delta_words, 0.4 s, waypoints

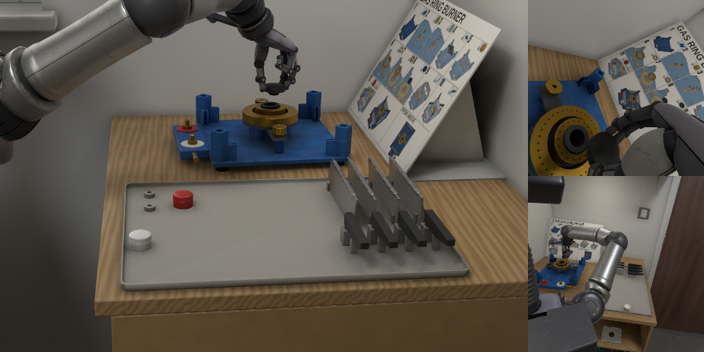R 28 417 1565, 0 100 -1, 81 1 58, 34, tips 13 15 104, 20 61 106, 6 61 106, -8 36 47. Base. Camera 549, 1 36 93, 100 -2 0

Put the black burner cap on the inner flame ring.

R left 4 down 19 away 23 cw 5 close 15t501515497i499493499m500491498r500501499 B500500500
